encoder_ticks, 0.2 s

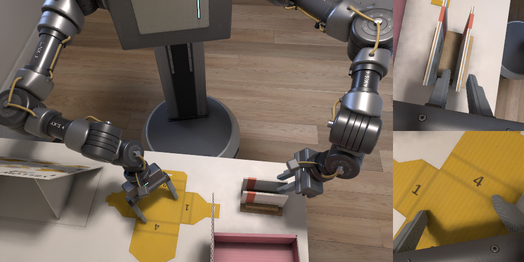R joints 75 27 -86 97 -62 -30 -62, 605 -100 17, 43 27 -86, 53 -85 0, 100. L joints 96 35 -108 70 -64 36 -152, 604 250 84, -11 -49 -87, -98 22 -1, 26. Torso joints 674. Base. Camera 902 29 905, -52 0 -86, 10 99 -5
2906,2352,1073,3154,1345,1707,1338,100,3136,2444,822,2843,1322,2462,320,26,674,0,0,2048

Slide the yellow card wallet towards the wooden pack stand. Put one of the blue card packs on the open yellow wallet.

2901,2346,1069,3179,1343,1712,1325,100,3131,2444,824,2844,1326,2458,322,0,674,0,0,2048
